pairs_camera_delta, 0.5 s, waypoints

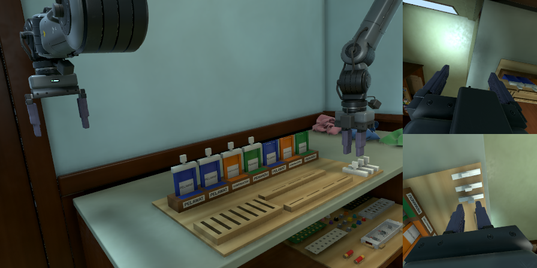R 461 51 877, 9 98 20, 55 12 -83, 28. L -330 -17 687, 9 98 20, 82 -19 54, 94. Base. Camera 349, -9 -98 -20

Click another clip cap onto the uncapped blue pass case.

R: position x=+9 y=+43 z=+7 rotation rx=-0.1 ry=-0.9 rz=-0.2 | L: position x=-1 y=+0 z=+0 rotation rx=+0.0 ry=+0.0 rz=+0.1 | base forward=+0 left=+0 turn_left=+0.0
